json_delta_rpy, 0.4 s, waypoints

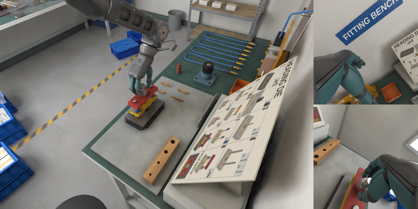R 213 -390 160, 1 -1 -100, -10 -100 0, 37, tips 15 21 125, 24 73 126, 6 72 125, -10 40 66. L 456 -57 497, 0 0 -100, -100 0 0, 96, tips 15 12 123, 21 -106 124, 4 -106 125, -13 -107 122. Camera 571 -803 658, -39 55 -74, 83 56 -3

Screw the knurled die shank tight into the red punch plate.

{"right": {"position": {"x": -1.3, "y": -0.6, "z": -0.4}, "rotation": {"roll": 0.0, "pitch": 0.2, "yaw": 0.0}, "grip": 0.14, "thumb": {"thumb_x": -0.9, "thumb_y": 3.7, "thumb_z": 0.1}, "index": {"index_x": 0.0, "index_y": -10.2, "index_z": 0.1}, "middle": {"middle_x": 0.0, "middle_y": -3.2, "middle_z": 0.1}, "ring": {"ring_x": 0.0, "ring_y": 0.2, "ring_z": 0.0}}, "left": {"position": {"x": -0.2, "y": 0.0, "z": -0.4}}}
